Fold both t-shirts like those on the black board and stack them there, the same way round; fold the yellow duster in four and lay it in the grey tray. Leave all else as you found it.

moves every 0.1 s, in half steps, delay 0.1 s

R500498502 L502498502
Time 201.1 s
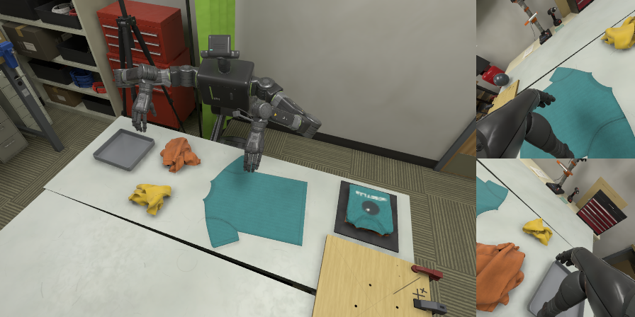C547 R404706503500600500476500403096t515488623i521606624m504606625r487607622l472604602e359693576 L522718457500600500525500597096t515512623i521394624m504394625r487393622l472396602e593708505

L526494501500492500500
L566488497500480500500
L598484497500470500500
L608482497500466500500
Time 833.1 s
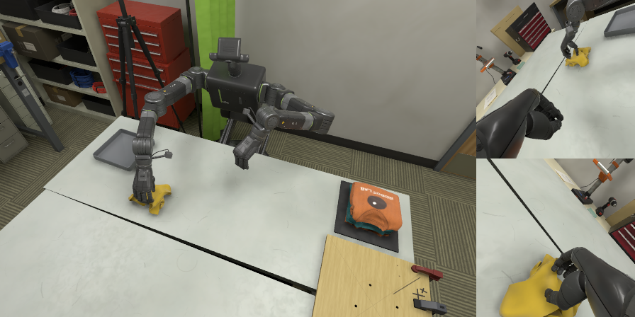C547 R418740423500600507499507400036t515521624i521572625m504572626r487573622l472574609e411694522 L513706441501600503579497562000t514456623i523448626m504450625r487449621l473447610e598684486

R502504506
R500508504
R500510504
R498508504
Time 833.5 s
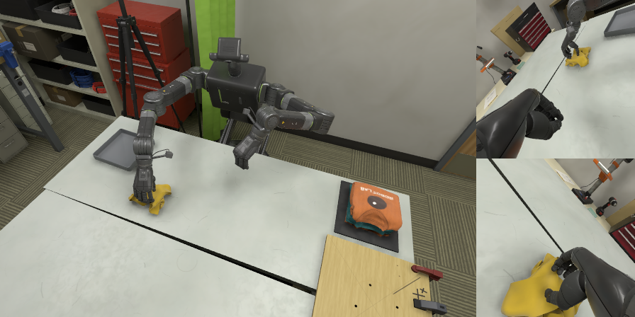C547 R418741424500600507499507400036t515521624i521572626m504572625r487573622l472574609e410694523 L513706441501600503579497562000t514456623i523448626m504450625r487449621l473447610e598684486

R500508504
hold
R500502502
hold
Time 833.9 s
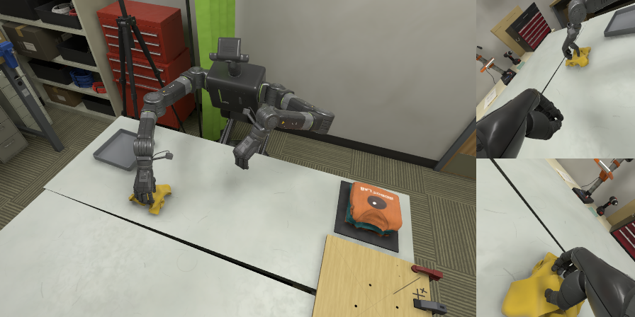C547 R418743424500600507499507400036t515521624i521572625m504572625r487573622l472574609e409695523 L513706441501600503579497562000t514456623i523448626m504450625r487449621l473447610e598684486

hold
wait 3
Rt500504500i500496500m500496500r500496500l500495500
Rt500505500i500495500m500495500r500494500
Ri500495500m500495500l501495500
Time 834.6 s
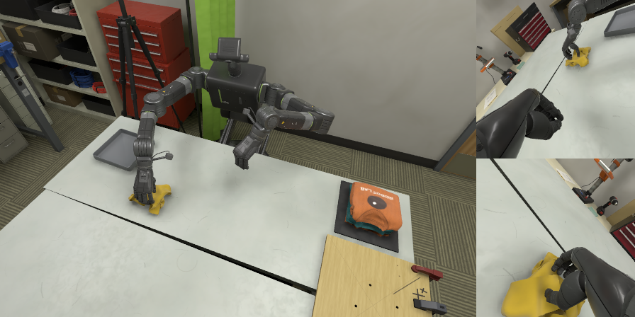C547 R418743423500600507499507400035t515522624i521572626m504572626r487572622l472573609e410695523 L513706441501600503579497562000t514456623i523448626m504450625r487449621l473447610e598684486

Rt500504500i500494500m500495500r500494500l501495500
Rt500504500i500494500m500495500r500494500l500495500
Ri500494500m500494500r500494500l500495500
Rt500504500i500494500m500494500r500494500l500495500
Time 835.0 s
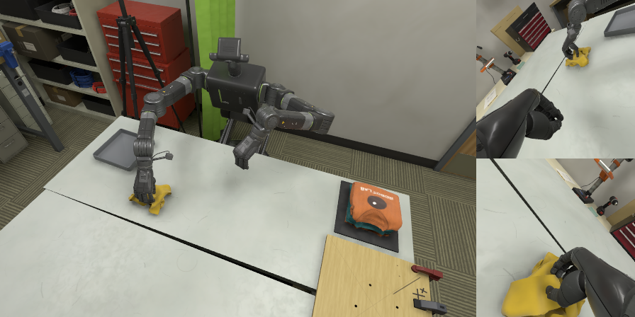C547 R418743423500600507499507400022t515527624i521564626m504565626r487564622l473566609e410695523 L513706441501600503579497562000t514456623i523448626m504450625r487449621l473447610e598684486

Rt500504500i500494500m500494500r500494500l500495500
Rt500504500i500494500m500494500r500494500l500495500
Rt500504500i500494500m500494500r500494500l500495500
Rt500505500i500493499m500494499r500494500l500495500
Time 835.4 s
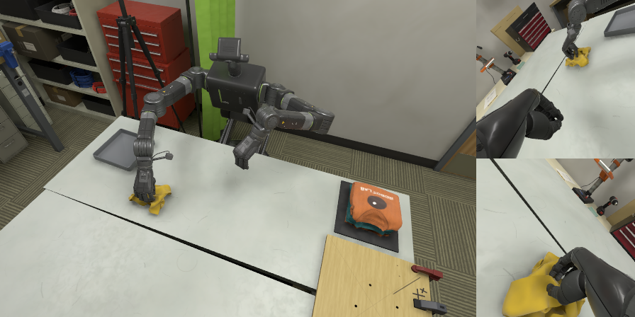C547 R418743423500600507499507400011t515531624i521557626m504557626r487557622l472560609e410695523 L513706441501600503579497562000t514456623i523448626m504450625r487449621l473447610e598684486

Rt500505500i500493499m500494499r500494500l500495500
Rt500506500i500493499m500494500r500494499l500495500
Rt500506500m500495500l500495500
Rt500507500m500496500l500495500
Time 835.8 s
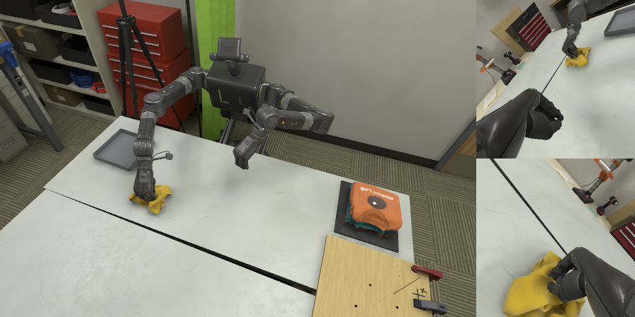C547 R418743423500600507499507400001t515535625i522551626m504551626r487549622l472554609e410695523 L513706441501600503579497562000t514456623i523448626m504450625r487449621l473447610e598684486

Rt500507498i499496499m500498499
Rt502520493i498490496m500494497
Rt504531487i497484493m501490495
Rt505536483i497481491m501489494
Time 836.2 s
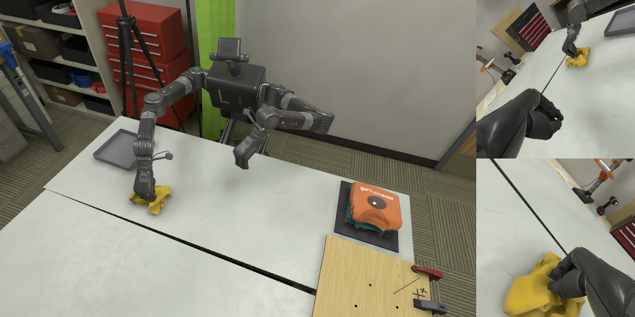C547 R418743424500600507499507400000t514536626i521549625m504549626r487547621l472549609e410695523 L513706441501600503579497562000t514456623i523448626m504450625r487449621l473447610e598684486

hold
hold
hold
R500498502
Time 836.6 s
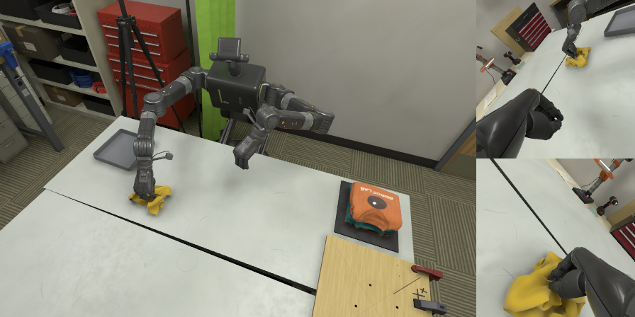C547 R418743424500600507499507400000t513538625i522547624m502548626r487547621l472549609e410695523 L513706441501600503579497562000t514456623i523448626m504450625r487449621l473447610e598684486

hold
hold
hold
R500496502
hold
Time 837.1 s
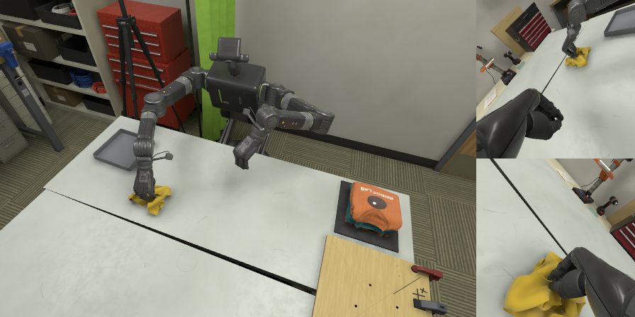C547 R418743423500600507499507400000t513538625i522547624m502548626r487547621l472549609e410695523 L513706441501600503579497562000t514456623i523448626m504450625r487449621l473447610e598684486

hold
R500498502 Li499503499
hold
hold
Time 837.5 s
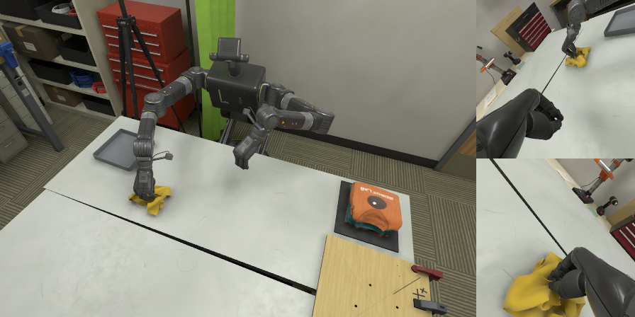C547 R418743423500600507499507400000t513538625i522547624m502548626r487547621l472549609e410695522 L513706441501600503579497562000t514456623i522448626m504450625r487449621l473447610e598684486

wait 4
R502488506
R504478508
R504470510
R502470510
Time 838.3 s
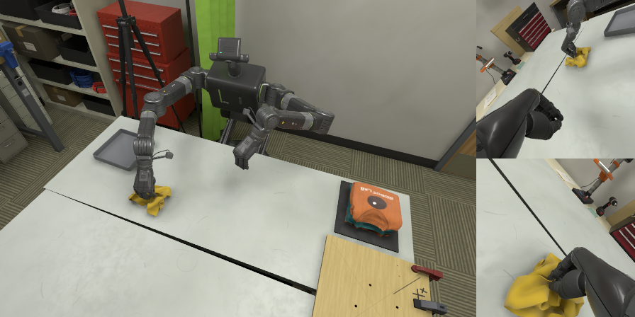C547 R419741424500600507499507400000t513538625i522547624m502548626r487547621l472549609e410694523 L513706441501600503579497562000t514456623i522448626m504450625r487449621l473447610e598684486

R502472508
R504474508
R504474508 Li500502499
R504470510
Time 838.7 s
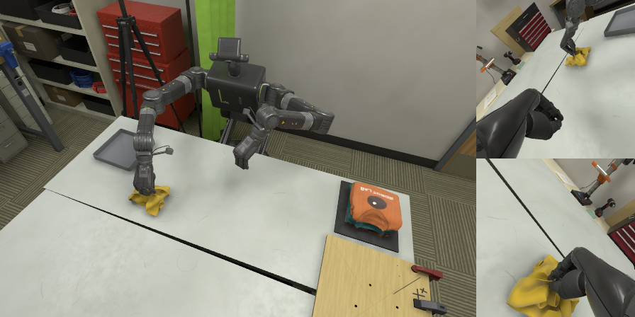C547 R419736425500600507499507400000t513538625i522547624m502548626r487547621l472549609e409692523 L513706441501600503579497562000t514456623i522448626m504450625r487449621l473447610e598684486

R505460512496502500500
R509448516492506500500
R509442518490508502500e479466521
R511442519490508502500
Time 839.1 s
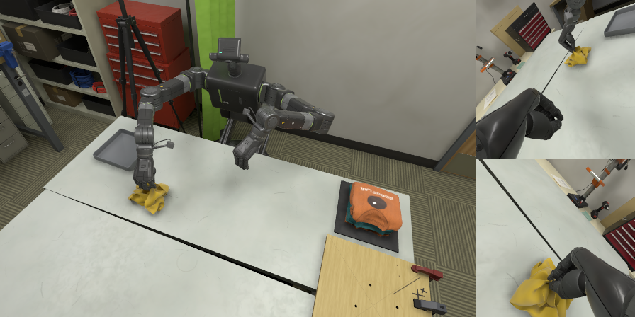C547 R421728427500600504496504400000t513538625i522547624m502548626r487547621l472549609e406689526 L513706441501600503579497562000t514456623i523448626m504450625r487449621l473447610e598684486

R511444519490508502500
R511444519490508500500
R509442518490508500500
R511442519490506500500
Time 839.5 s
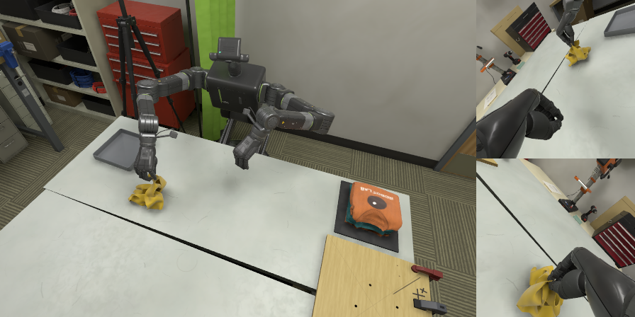C547 R423718429499600497491497400000t513538625i522547624m502548626r487547621l472549609e402682530 L513706441501600503579497562000t514456623i523448626m504450625r487449621l473447610e598684486

R511442519490506500500
R511442519490508502500
R511444519490508502500e497468514
R511446517490508502500
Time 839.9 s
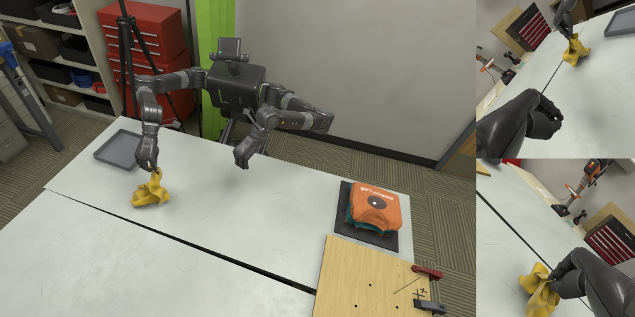C547 R425707432498599490486490402000t513538625i522547624m502548626r487547621l472549609e400677533 L513706441501600503579497562000t514456623i523448626m504450625r487449621l473447610e598684486

R507464512
hold
hold
hold
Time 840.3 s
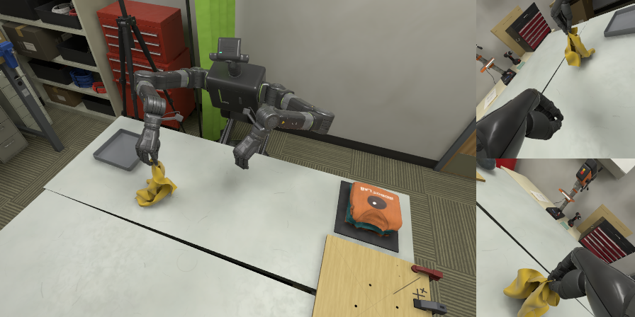C547 R427701434497599486484486402000t513538625i522547624m502548626r487547621l472549609e400673535 L513706441501600503579497562000t514456623i523448626m504450625r487449621l473447610e598684486

Li499503499
Lt500497499
hold
hold
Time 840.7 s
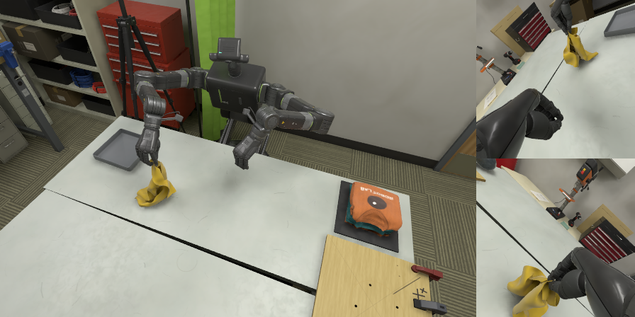C547 R427701434497599487484486402000t513538625i522547624m502548626r487547621l472549609e400673535 L513706441501600503579497562000t514456623i522448626m504450625r487449621l473447610e598684486

hold
hold
hold
hold
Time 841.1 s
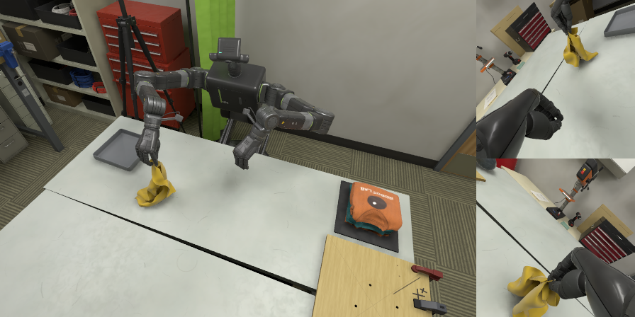C547 R427701434497599487484486402000t513538625i522547624m502548626r487547621l472549609e400673535 L513706441501600503579497562000t514456623i522448626m504450625r487449621l473447610e598684486

hold
hold
hold
hold
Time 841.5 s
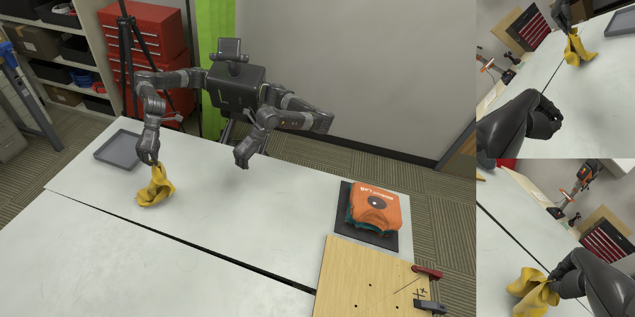C547 R427701434497599487484486402000t513538625i522547624m502548626r487547621l472549609e400673535 L513706441501600503579497562000t514456623i522448626m504450625r487449621l473447610e598684486

hold
Lt500498499
hold
hold
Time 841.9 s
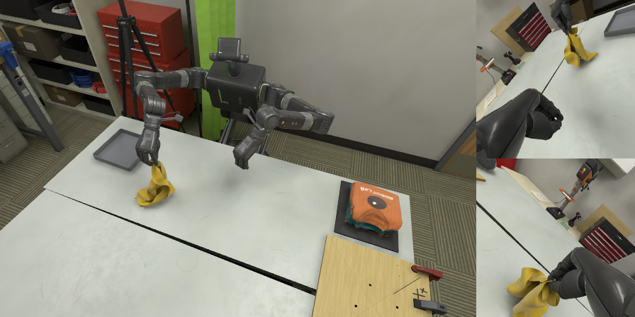C547 R427701434497599487484486402000t513538625i522547624m502548626r487547621l472549609e400673535 L513706441501600503579497562000t514456623i522448626m504450625r487449621l473447610e598684486

hold
hold
hold
hold
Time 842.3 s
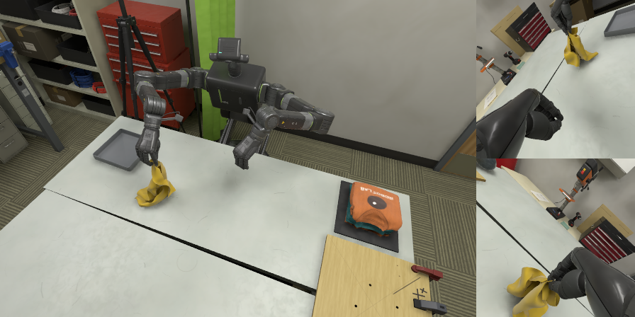C547 R427701434497599487484486402000t513538625i522547624m502548626r487547621l472549609e400673535 L513706441501600503579497562000t514456623i522448626m504450625r487449621l473447610e598684486

hold
R506476506496502500500
R513454511492502502500
R519436515490502502500
R519438515490502502500
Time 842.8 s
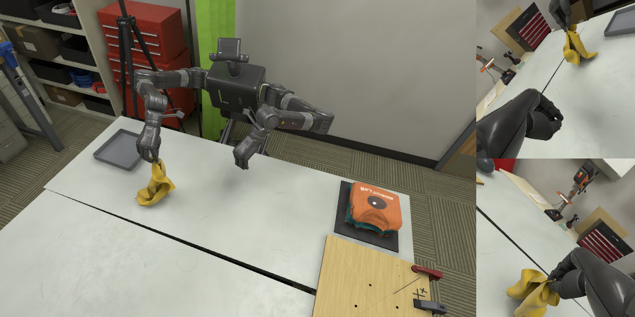C547 R428696434497599483483483403000t513538625i522547624m502548626r487547621l472549609e400671536 L513706441501600503579497562000t514456623i522448626m504450625r487449621l473447610e598684486

R519440513490502502500
R519442513492502502500
R519440513492502502500e514472505
R519440515490502502500e512470509
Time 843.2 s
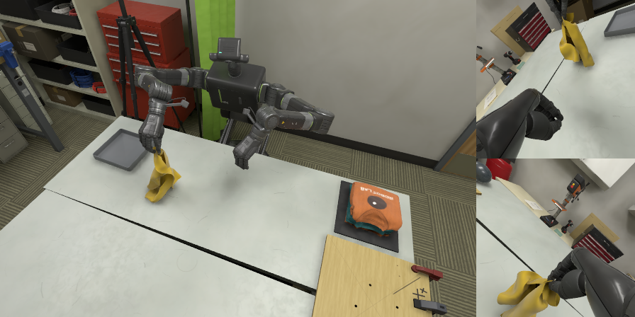C547 R432684436495597478482477404000t513538625i522547624m502548626r487547621l472549609e401667537 L513706441501600503579497562000t514456623i522448626m504450625r487449621l473447610e598684486

R519440515490502502500
R517440515492502502500
R517440513492502502500
R519442513490502502500
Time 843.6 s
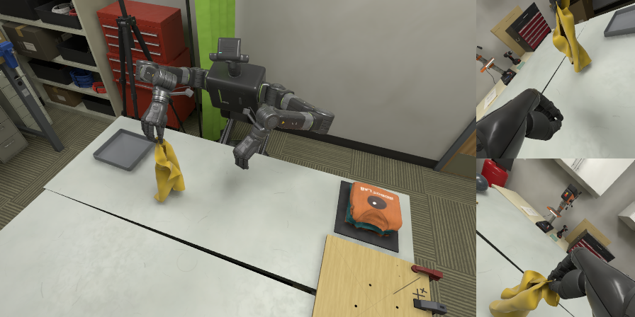C547 R436673438494596472481471406000t513538625i522547624m502548626r487547621l472549609e403661539 L513706441501600503579497562000t514456623i522448626m504450625r487449621l473447610e598684486

R519440513490502502500
R519440515490504502500
R517440515490504502500e520470507
R519440515490502502500 Li500502500
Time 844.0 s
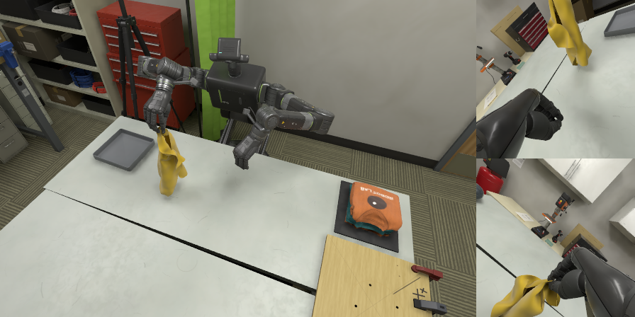C547 R440661440492594466479465409000t513538625i522547624m502548626r487547621l472549609e406656540 L513706441501600503579497562000t514456623i522448626m504450625r487449621l473447610e598684486

R517440513492502502500
R517442513492502502500
R519442513490502504500
R519440515490502504500
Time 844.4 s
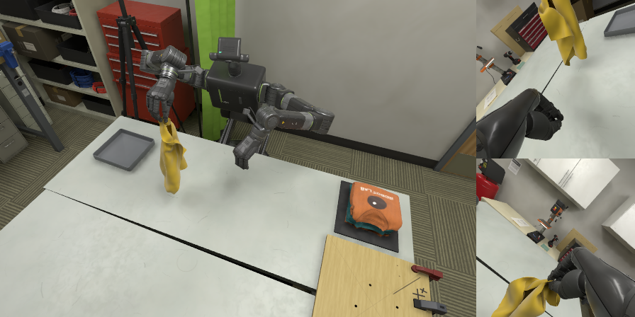C547 R444650442490591460478459411000t513538625i522547624m502548626r487547621l472549609e410651541 L513706441501600503579497562000t514456623i523448626m504450625r487449621l473447610e598684486

R519440515490502502500
R517444515492502502500
R509462510494502502500
hold
